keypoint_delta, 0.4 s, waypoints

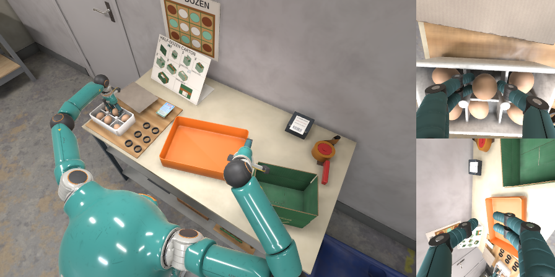R 131 709 423, 25 69 68, -23 72 -65, 26, tips 0 -22 146, 12 21 147, -12 21 147. L -553 1053 919, -1 100 1, 84 1 -55, 38, tips 0 28 144, 12 -28 146, -12 -28 146. Base. Camera 1117, 0 83 56, 100 1 0

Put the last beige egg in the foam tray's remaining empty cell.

R500500501499503496501496502t500500500i500501501m500500500 L500475500516500488484500510t500513501i500491500m500488501 B500500500
